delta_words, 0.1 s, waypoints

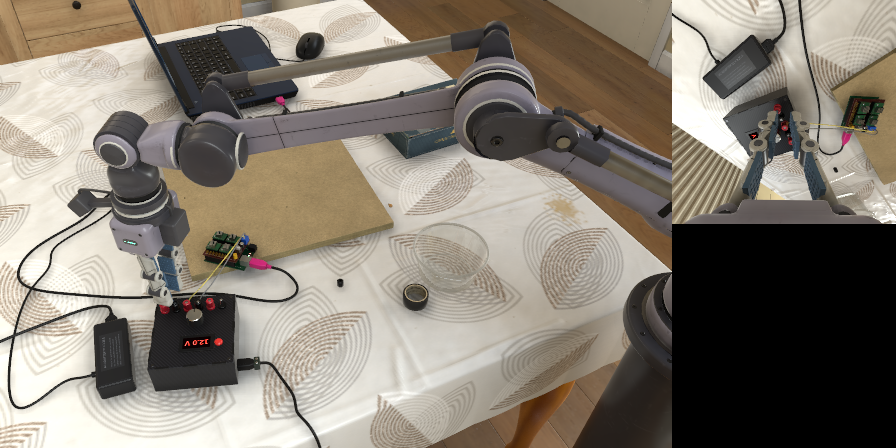R -230 620 533, 0 100 -1, 29 1 96, 16. Camera 715, 0 69 72, 100 1 0

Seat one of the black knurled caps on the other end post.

R right 89 up 16 away 32 ccw 20 open 6
